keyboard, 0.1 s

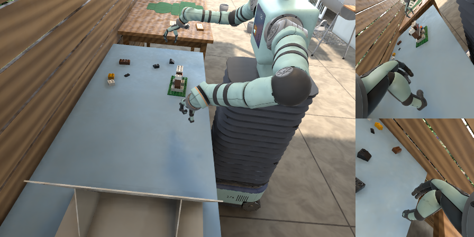R 7 615 1511, 0 100 0, -100 0 8, 42, tips 13 12 105, 18 66 106, 4 67 105. L 87 615 737, 0 100 0, 49 0 -87, 26, tips 14 -13 91, 13 -66 91, 5 -36 62. Base. Camera 1448, 6 65 76, 100 -9 0

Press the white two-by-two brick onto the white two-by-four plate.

B -3 -12 3.3
